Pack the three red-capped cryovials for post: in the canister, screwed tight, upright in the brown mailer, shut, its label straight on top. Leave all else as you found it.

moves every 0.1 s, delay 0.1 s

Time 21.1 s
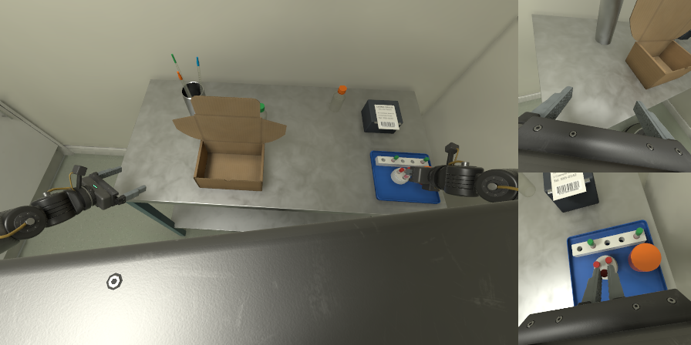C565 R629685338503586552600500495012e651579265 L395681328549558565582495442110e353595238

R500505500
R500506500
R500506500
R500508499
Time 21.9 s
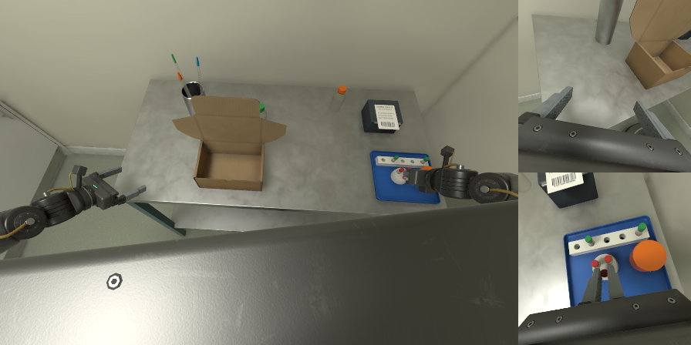C565 R629690338503586552600500495012e650583265 L395681328549558565582495442110e353595238

R500506500
R500505500
hold
hold
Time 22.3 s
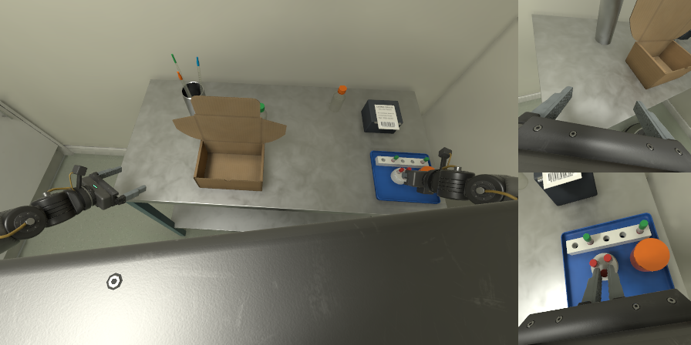C565 R629692338503586552600500495012e649585265 L395681328549558565582495442110e353595238

hold
R500500500500500500510
R500500500500500500508
hold
hold
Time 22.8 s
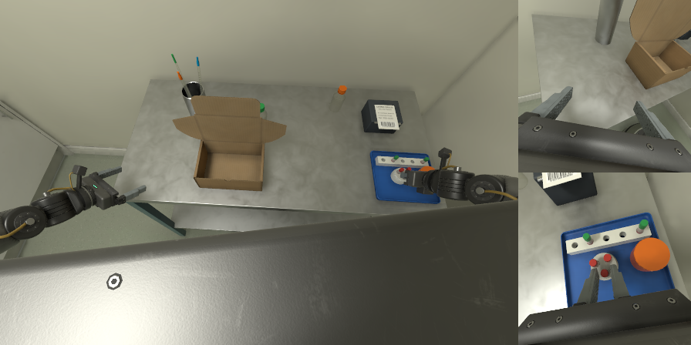C565 R629692338503586552600500495022e649585265 L395681328549558565582495442110e353595238

R500497500
R500492500
R501486500499500500503
R504481500497500501500
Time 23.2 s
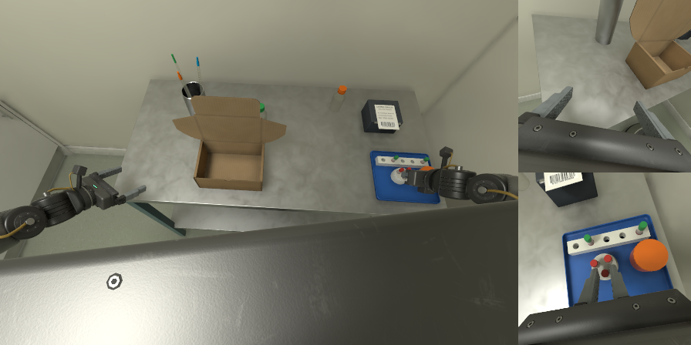C565 R629690338503586551600500495020e649584265 L395681328549558565582495442110e353595238

R510484502493496499517
R518494503487491497500
R527503504480485495520
R535506504475479494500
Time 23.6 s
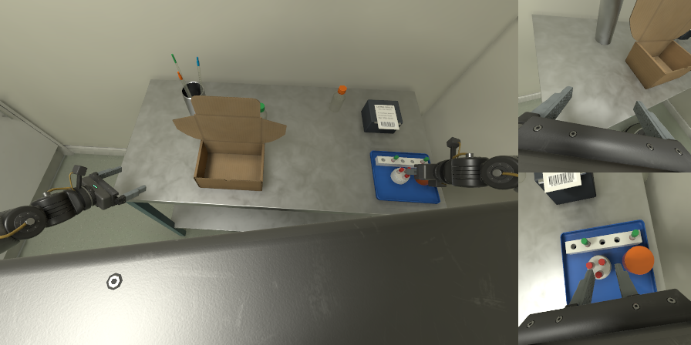C565 R634686339501591541600497503044e651578268 L396681328549558565582495442110e354595239

R536506503473475494519
R532505503475474496500
R523502502481476498504
R514500501488479499500
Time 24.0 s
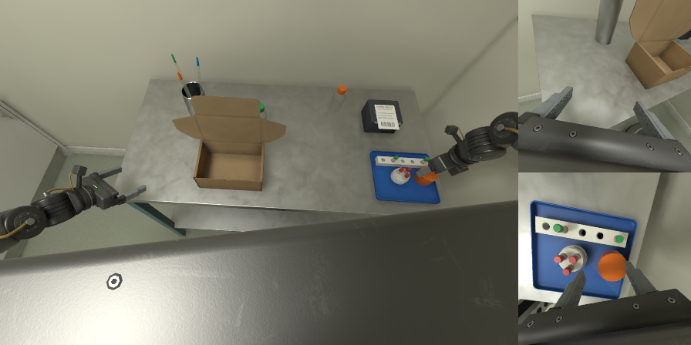C565 R648688340499600506591498541074e642584286 L395681328549558565582495442110e353595238

R507500500494485499500
R503500499
R501500499499498500500
hold
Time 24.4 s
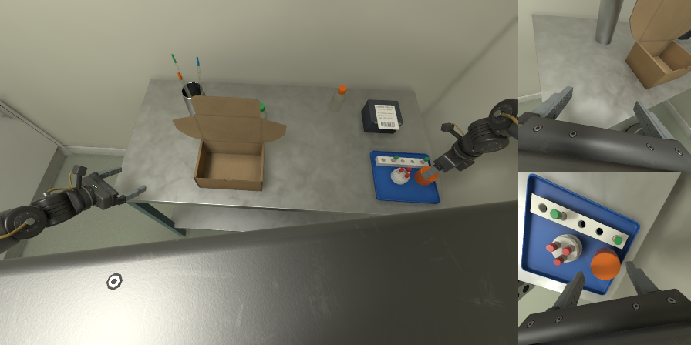C565 R650688340500600500585500553074e640584291 L396681328549558565582495442110e353595238

hold
hold
hold
hold
R501504500
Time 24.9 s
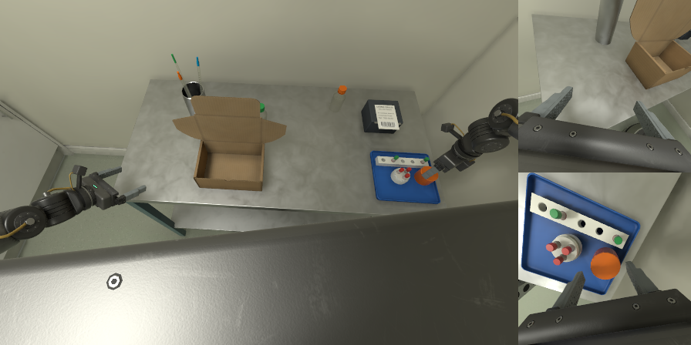C565 R650688340499600500585501553074e639584291 L396681328549558565582495442110e353595238

R501510501
R501516501
R500519501
R500517500
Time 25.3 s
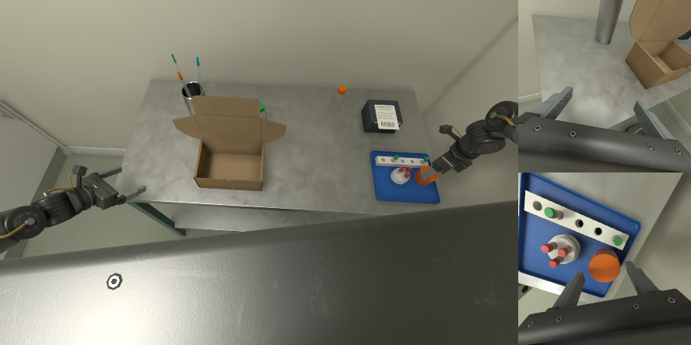C565 R650692340499600500585501553074e636588293 L395681328549558565582495442110e353595238

R500513500500500499474
R500506500
hold
hold
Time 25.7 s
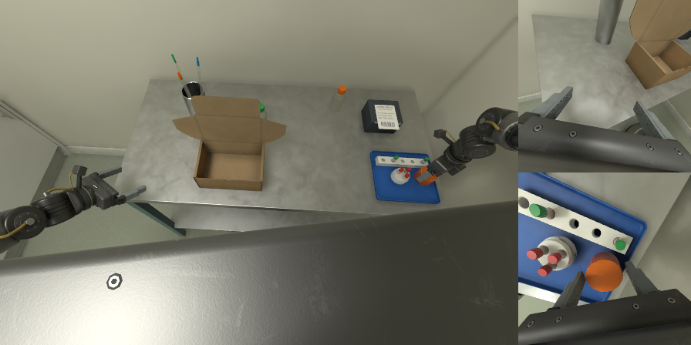C565 R650697340500600500585500553059e634590295 L395681328549558565582495442110e353595238

hold
hold
hold
R500496500
R500491500
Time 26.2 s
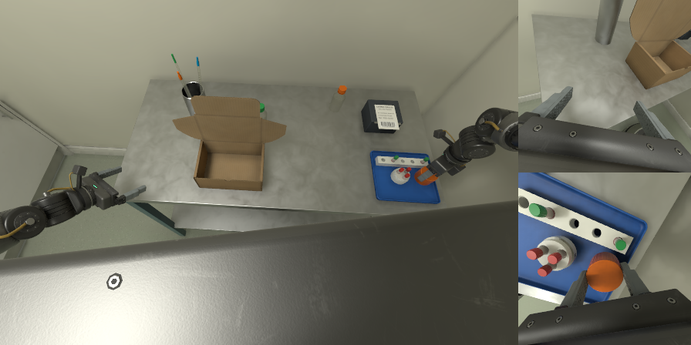C565 R650697340500600500585500553057e634590294 L395681328549558565582495442110e353595238

R500481500500496501500
R499472500500492501500
R494468500500488500500
R485471500500485500500
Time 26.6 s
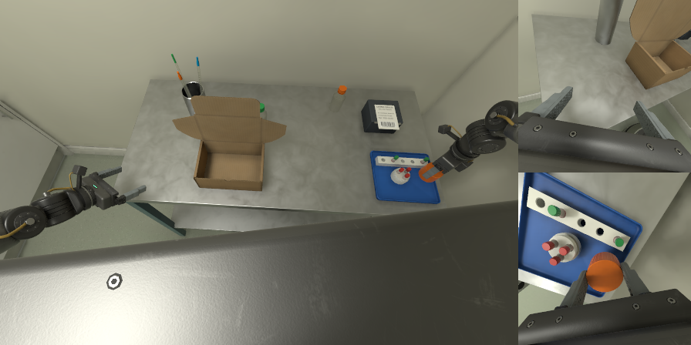C565 R650688340500600500581500559057e638585292 L395681328549558565582495442110e353595238

R473480500500483500500
R463490501500483500500
R459497501500484500500
R462500501500484501500
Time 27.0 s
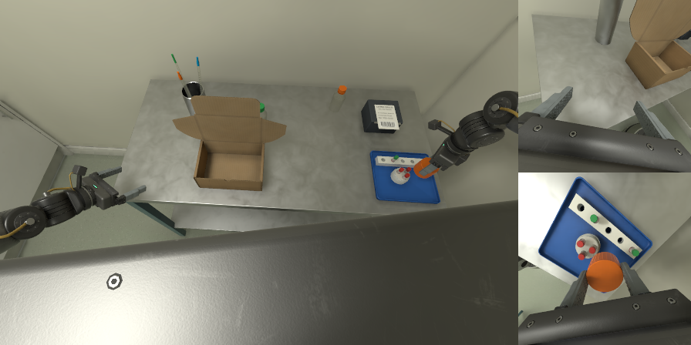C565 R636681341500600500563500577057e642580289 L396681328549558565582495442110e353595238

R474501501500486501500
R484501500500489500500
R493500500500494500500
hold
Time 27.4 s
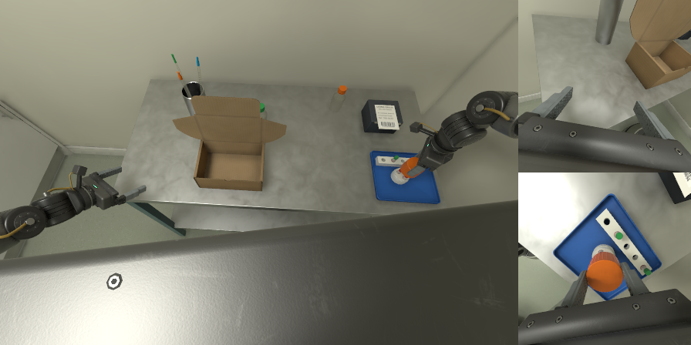C565 R629682341500600500551500586057e642580290 L396681328549558565582495442110e353595238

R500500500
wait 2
R500501500
R500503500
R500505500
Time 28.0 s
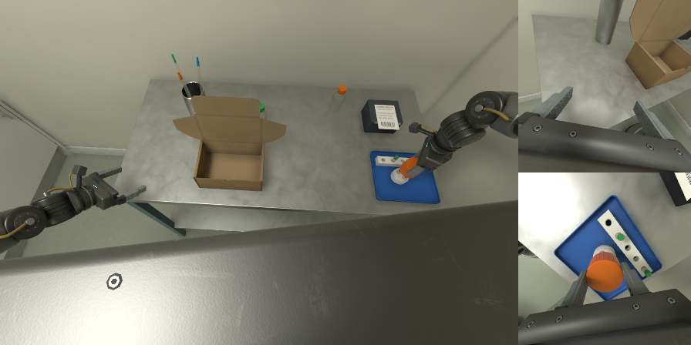C565 R629682341500600500551500586057e641581290 L395681328549558565582495442110e353595238

R500506500
R500506500
R500506500
R500506500
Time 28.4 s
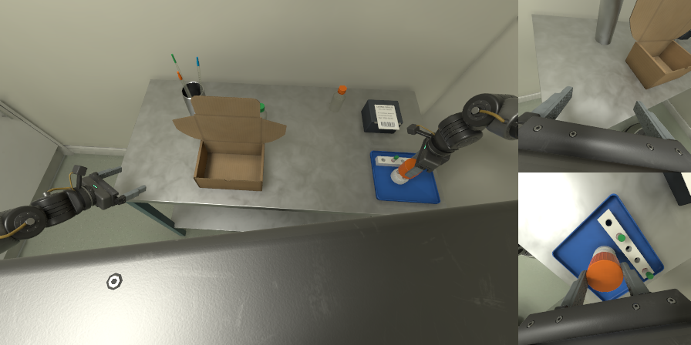C565 R629684341500600500551500586057e640582291 L395681328549558565582495442110e353595238

R500506500
R500506500
R500506500
R500506499
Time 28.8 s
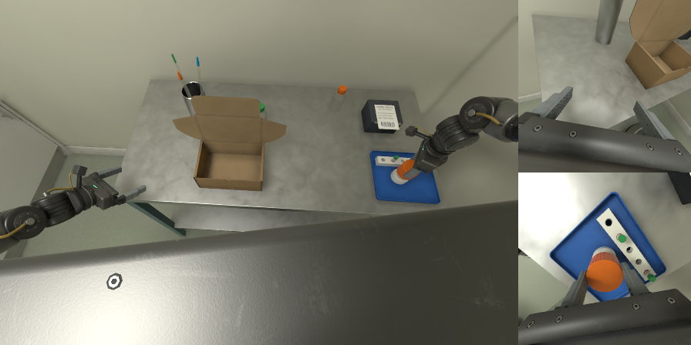C565 R629687341500600500551500586057e639584291 L395681328549558565582495442110e353595238

R500506499
R500506499
R500506500
R500506500
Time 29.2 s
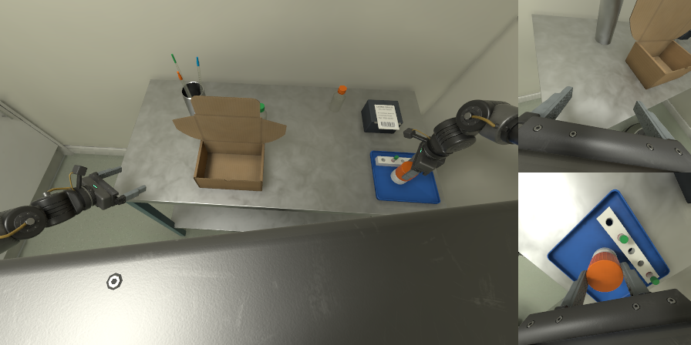C565 R629689341500600500551500586057e639585291 L395681328549558565582495442110e353595238

R500506500
R500506500
R500500500
hold
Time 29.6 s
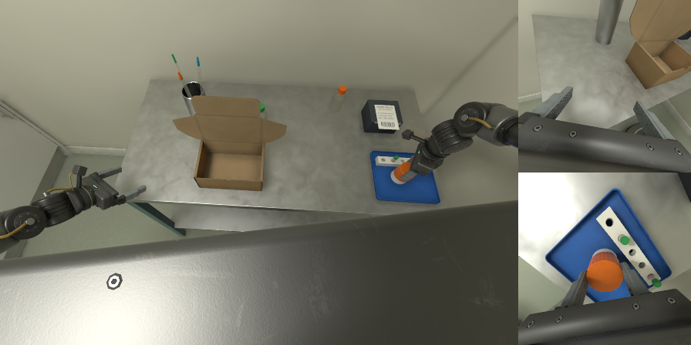C565 R629691341500600500551500586057e638586292 L396681328549558565582495442110e354595239

hold
hold
hold
hold
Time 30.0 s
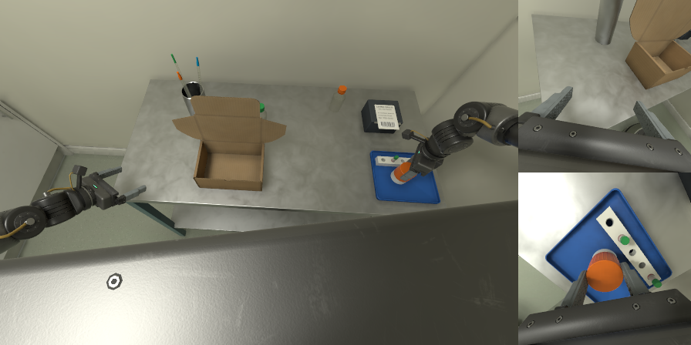C565 R628691341499600500551500586057e638586292 L395681328549558565582495442110e353595238

hold
hold
hold
hold
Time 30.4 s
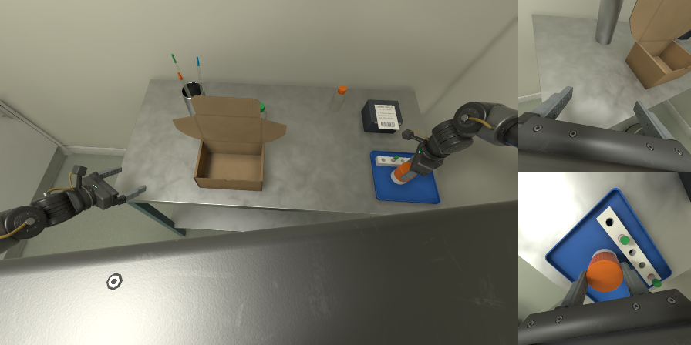C565 R628691341500600500551500586057e638586292 L395681328549558565582495442110e353595238

hold
hold
R501502500500514500500
R501504499500529500500
R501504499500544500500
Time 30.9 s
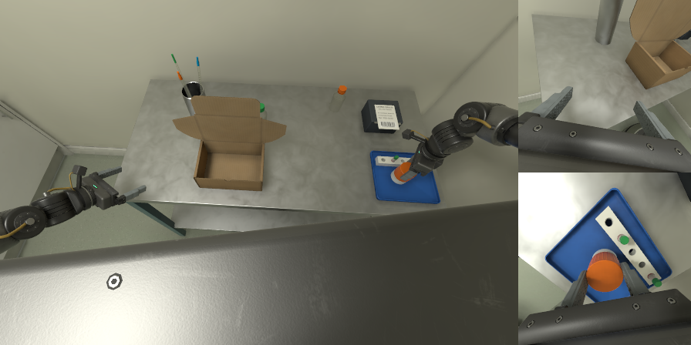C565 R629691341500600500555500583057e638586292 L395681328549558565582495442110e353595238

R501504499500554500500
R501504499499559501500
R500504498500561501500
R500504498500560500500
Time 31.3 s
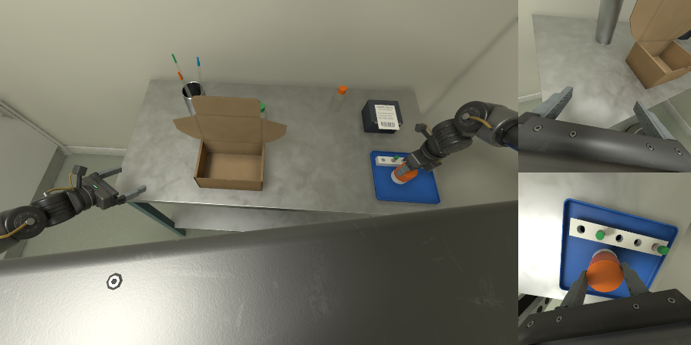C565 R629691341500600500596500528057e638589291 L396681328549558565582495442110e354595238

R500504498500560500500
R500504498500560501500
R499504498500561500500
R499504499499560500500
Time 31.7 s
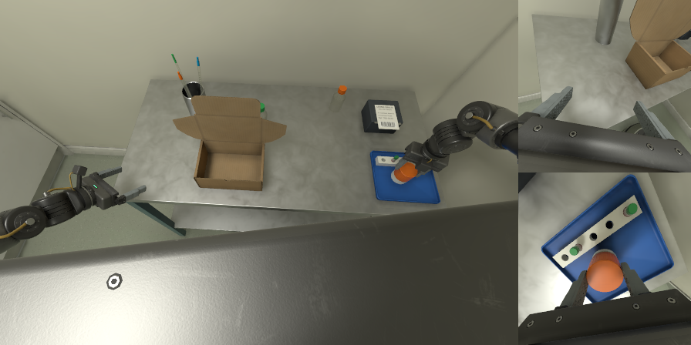C565 R629691341500600501580501440057e637593288 L396681328549558565582495442110e354595238

R499504499499561501500
R499504499500561501500
R499504499500560500500
R499504499500559500500
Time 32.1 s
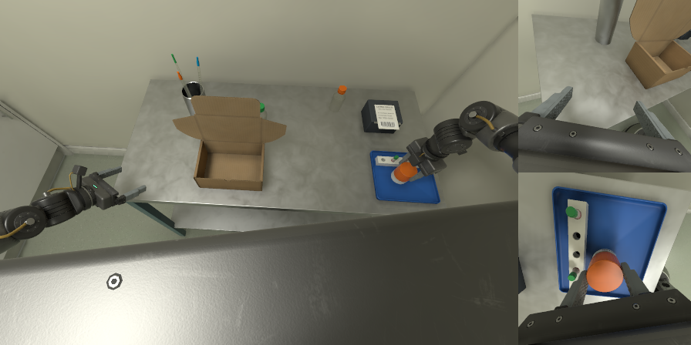C565 R629691341500600500519500402057e635596287 L396681328549558565582495442110e354595238

R499504499500560500500
R499504500500561500500
R499504500499561500500
R499504500500561500500
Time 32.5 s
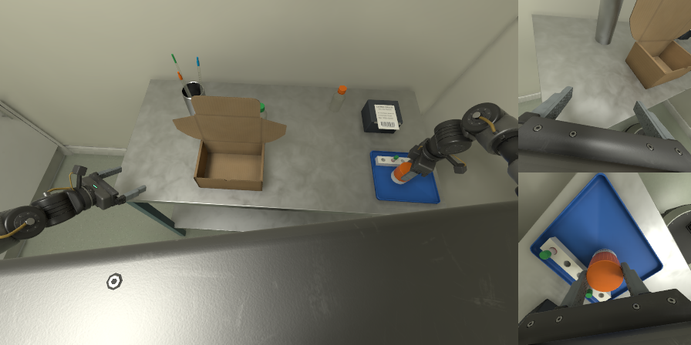C565 R629691341500600500433500426057e633601285 L396681328549558565582495442110e354595239

R499504500500560500500
R499504500500560500500
R499504501500561501500
R500504501500561501500
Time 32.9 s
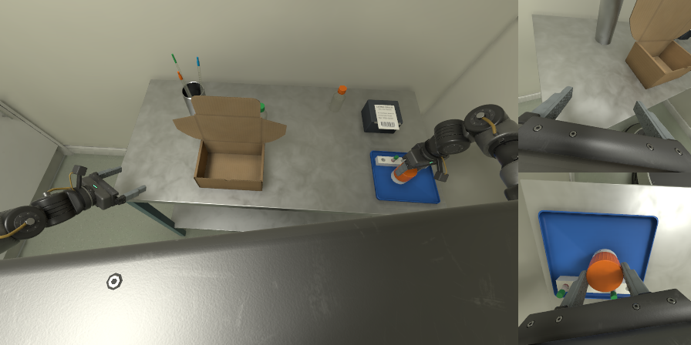C565 R629691341500600500401500489057e631604283 L396681328549558565582495442110e354595239

R500504501500559501500e488515497
R500503500500551500500
R500503500500541500500
R501502500500524500500
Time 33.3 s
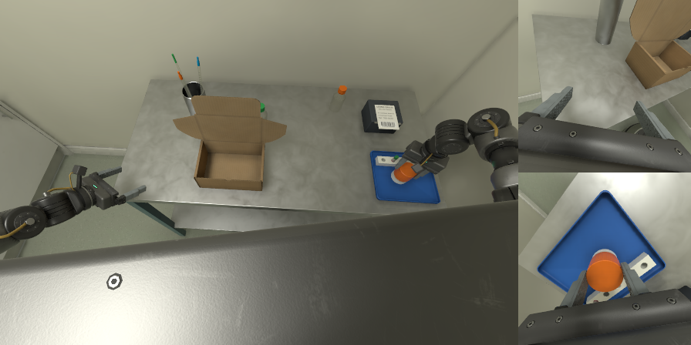C565 R629691341500600500422500563057e627609282 L396681328549558565582495442110e354595239

R501502500500510501500
hold
hold
hold
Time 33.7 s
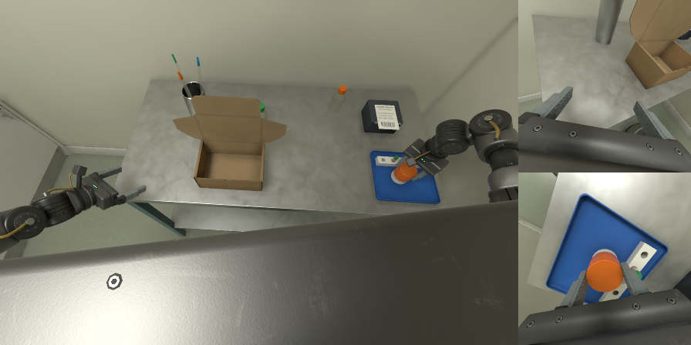C565 R629691341499600500437499578057e627610281 L396681328549558565582495442110e354595238

R500500500
hold
hold
hold
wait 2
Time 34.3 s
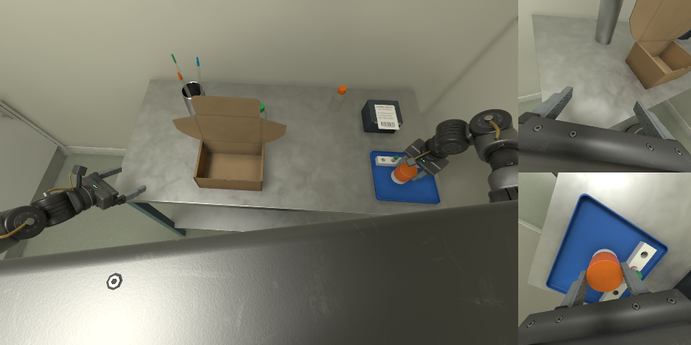C565 R629691341499600500437499578057e626610281 L395681328549558565582495442110e353595238

hold
hold
R500500500500500500510
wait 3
R500500500500497500500
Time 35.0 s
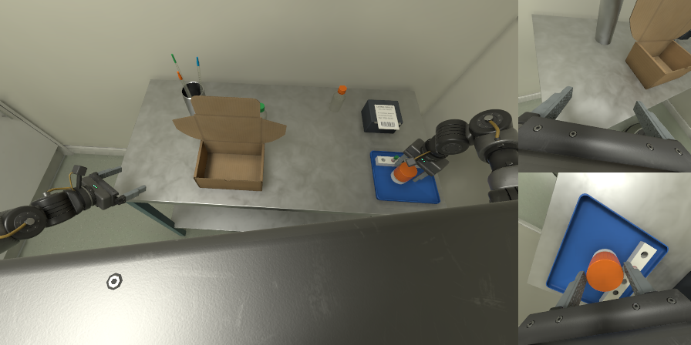C565 R629691341499600500437499578067e626610281 L395681328549558565582495442110e353595238

R500500500500485500500e507492503
R500500500500470500500
R501499500500455500500
R500500500500445500500
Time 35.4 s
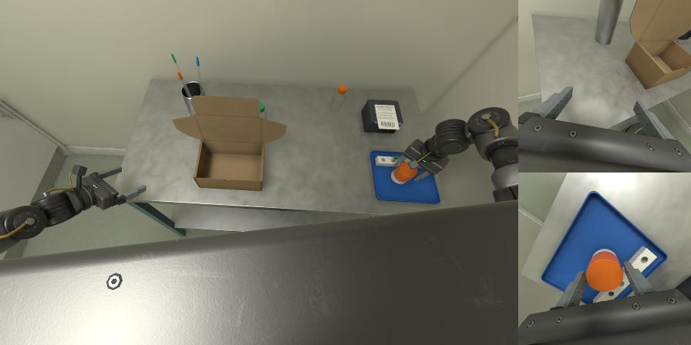C565 R629691341499600500418499557067e629606282 L396681328549558565582495442110e353595238

R501499500500441500500
R500500499500439500500
R500500500500439500500
R499500500500439500500
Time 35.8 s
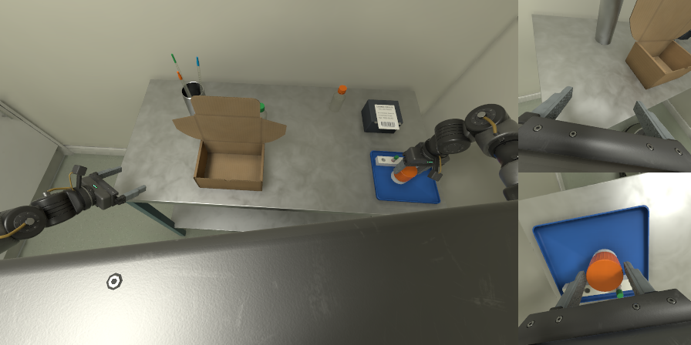C565 R629691341500600500402500479067e632602284 L395681328549558565582495442110e353595238

R500499500501439500500
R500499500501439500500
R501500500500440500500
R500500500500439500500
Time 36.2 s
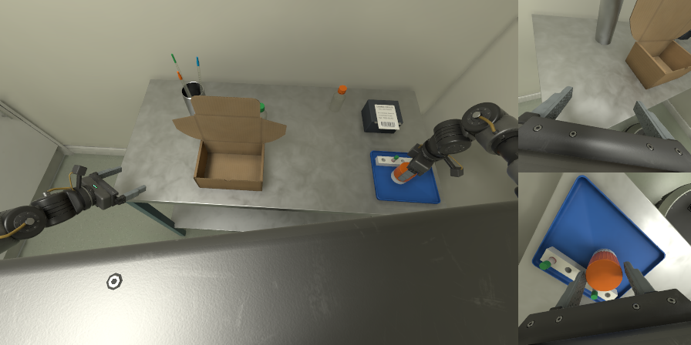C565 R629691341500600500442500419067e634599285 L395681328549558565582495442110e353595238

R500500500500440500500
R500500500500438500500
R500500500500439500500
R500499500500439500500
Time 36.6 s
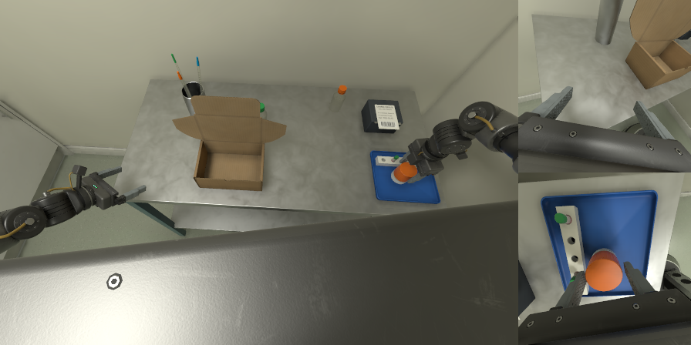C565 R629691341500600500533500406067e636594287 L395681328549558565582495442110e353595238

R500500500500439500500
R500500500500438501500
R500500500500439501500e502494502
R500499500501439500500
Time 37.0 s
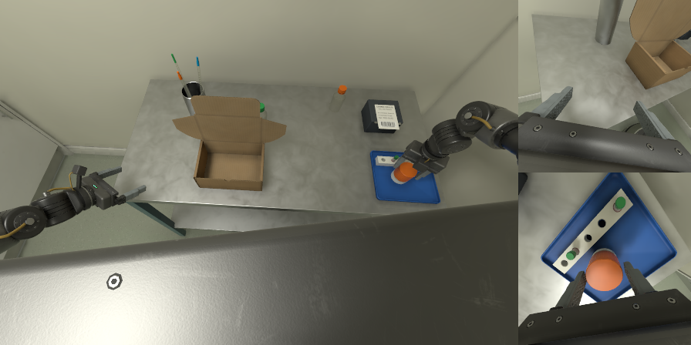C565 R629691341500600500588500452067e637591289 L395681328549558565582495442110e353595238

R500500499501439500500
R500500500500442500500
R500500500500449500500
R500500501500461500481
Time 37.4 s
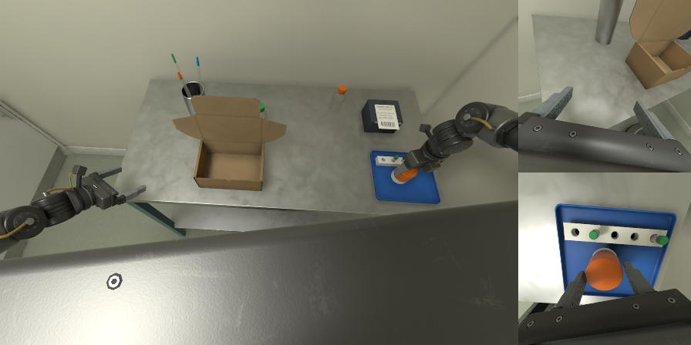C565 R629691341500600500591500542067e638588291 L395681328549558565582495442110e353595238

R501500500500478500500
R500500500
hold
R500500499500504500500
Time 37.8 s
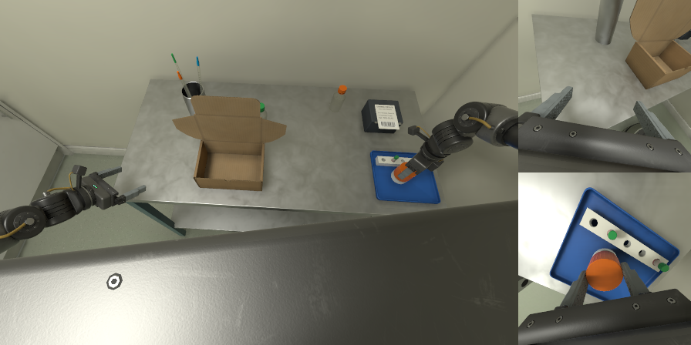C565 R629691341500600500576500565057e638587291 L395681328549558565582495442110e353595238

R500502499500516500500
R500504500500530500500
R499504500500546500500
R499504500500556500500
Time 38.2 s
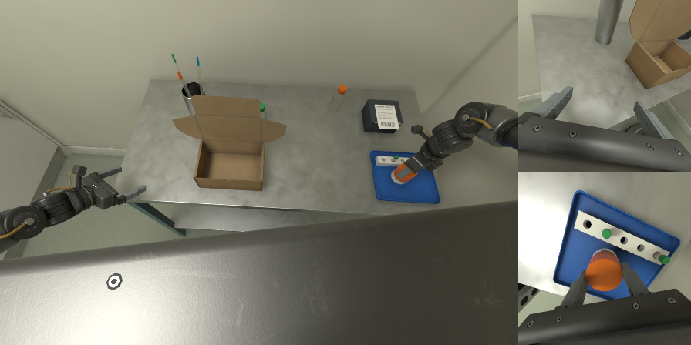C565 R629691341500600500591500542057e638588291 L396681328549558565582495442110e354595239

R499504500500561500500
R500504500500561500500
R500504500500562500500
R500504500500563500500
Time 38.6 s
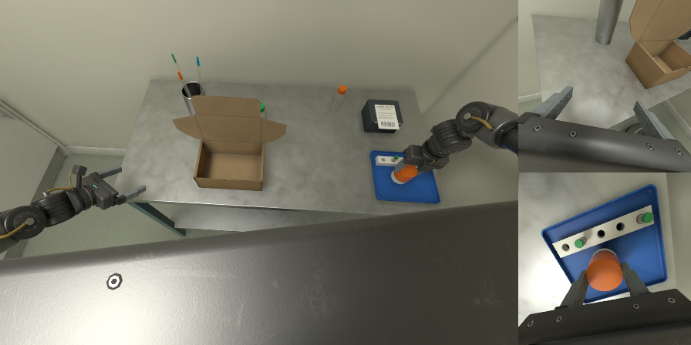C565 R629691341500600500592500461057e637592289 L396681328549558565582495442110e354595238

R500504500500562500500
R500504500500562500500
R500504500500562500500
R500504500500562500500
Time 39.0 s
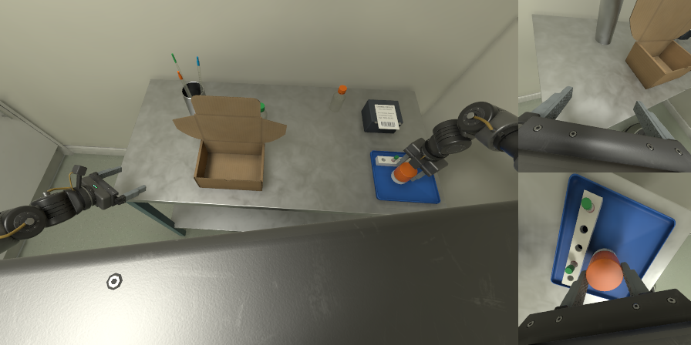C565 R629691341500600500541500409057e636595287 L396681328549558565582495442110e354595238

R500504499499562500500
R500504499500562501500
R500504499500563501500
R500504499499563500500
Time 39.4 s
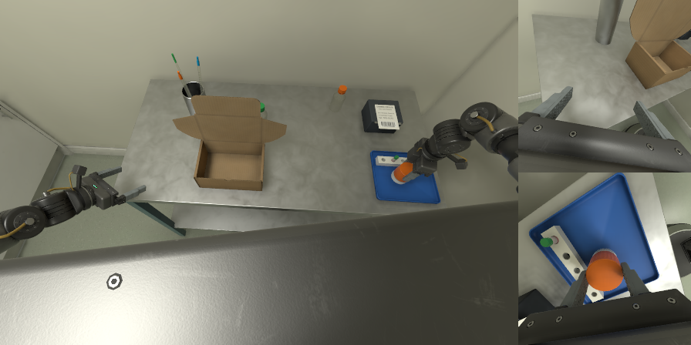C565 R629691341500600501449500414057e634599284 L396681328549558565582495442110e354595238

R499505499499562500500
R500505499500562500500e489516495
R499505499500563501500
R500505499500562501500
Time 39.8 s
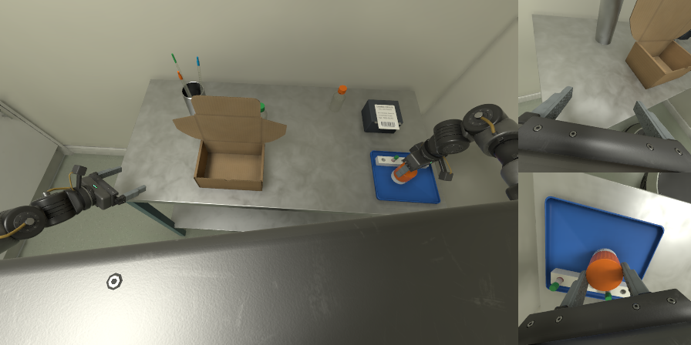C565 R629692341500600500404501471057e631603284 L396681328549558565582495442110e354595238

R499505499500562501500
R499505499500562501500
R499505499500562501500
R499504499500560501500
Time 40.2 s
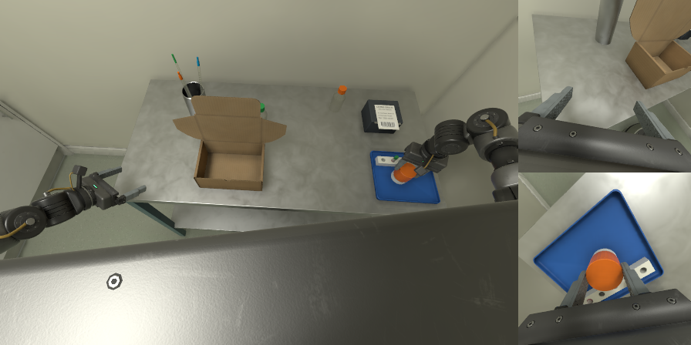C565 R629692341500600500422500562057e627609282 L396681328549558565582495442110e354595239

R499504499500552501500
R499503499500540501500
R499503499500523501500
hold
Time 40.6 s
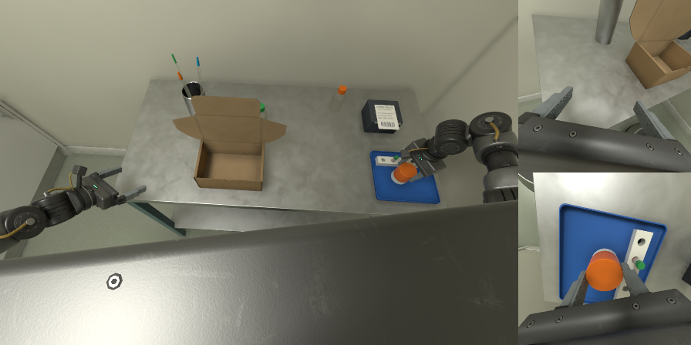C565 R629692341500600500471500596057e624612281 L396681328549558565582495442110e354595238

hold
R500500500500500500500
hold
hold
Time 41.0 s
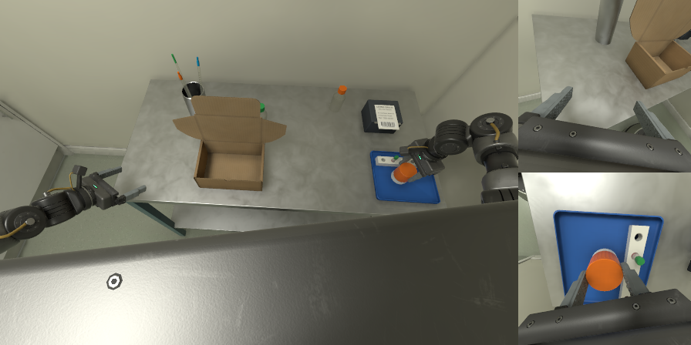C565 R629692341500600500478500598057e624612281 L396681328549558565582495442110e353595238

hold
hold
R500500500500500500510
hold
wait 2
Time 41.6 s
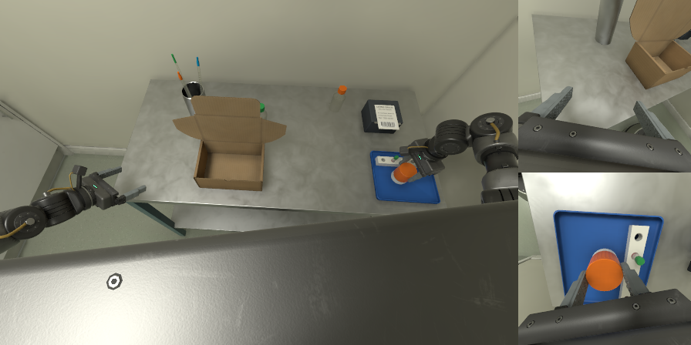C565 R629692341500600500478500598061e624612281 L395681328549558565582495442110e353595238

R500500500500494500500
R499500500500481500500
R499499500500465500500
R499499500500451500500
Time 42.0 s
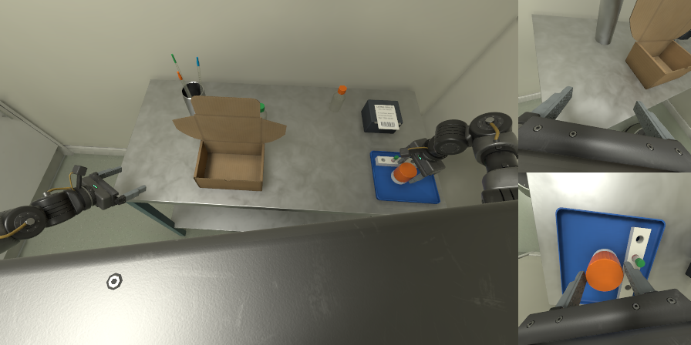C565 R629692341500600500462500593067e625611281 L395681328549558565582495442110e353595238

R500500499500443500500
R501501499500440500500
R500500500500440501500
R500499500500440501500
